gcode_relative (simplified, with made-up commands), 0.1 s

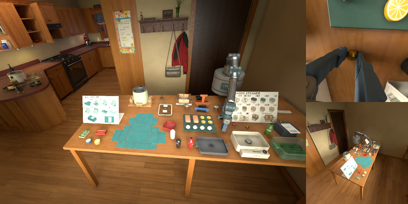R 769 -28 793, 0 0 -100, -100 1 0, 28. Base. Camera 1851 -239 1730, -76 -36 -55, -38 92 -7

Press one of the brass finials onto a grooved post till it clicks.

G91 G1 X-4.6 Y-4.9 Z14.3 A0.0 B0.0 C0.0 S0.0
